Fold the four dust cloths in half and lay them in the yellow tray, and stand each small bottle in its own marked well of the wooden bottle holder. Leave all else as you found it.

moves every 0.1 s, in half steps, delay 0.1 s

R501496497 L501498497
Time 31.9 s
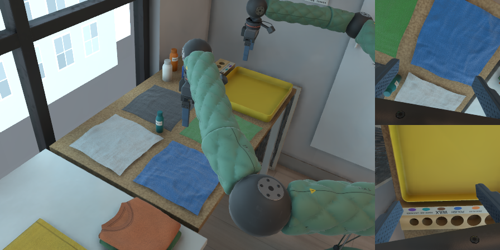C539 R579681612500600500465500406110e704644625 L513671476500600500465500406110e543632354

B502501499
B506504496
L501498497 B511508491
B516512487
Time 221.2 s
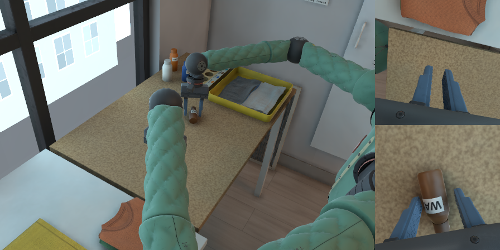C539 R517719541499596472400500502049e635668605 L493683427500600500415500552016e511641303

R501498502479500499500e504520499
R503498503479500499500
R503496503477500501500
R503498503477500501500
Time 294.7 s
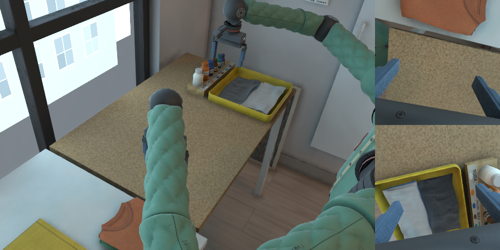C539 R549669567499600500415499552110e663646614 L493683427501600500415500552110e511640302

R505494491e493486498
R505496496e493492498
hold
hold
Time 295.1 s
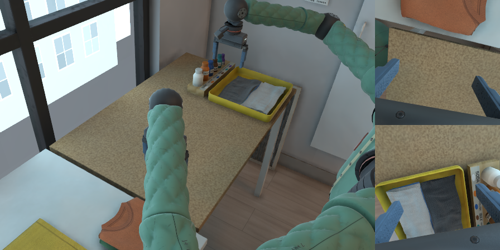C539 R550668565500600500415499552110e663643613 L493683427501600500415500552110e511639302

hold
hold
hold
hold
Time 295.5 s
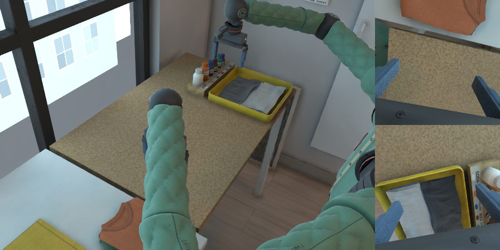C539 R550668565500600500415500552110e663643613 L493683427501600500415500552110e511639303

hold
hold
hold
hold
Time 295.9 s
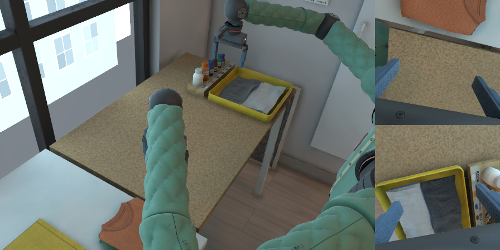C539 R550668565500600500415500552110e663643613 L493683427501600500415500552110e511639302

done
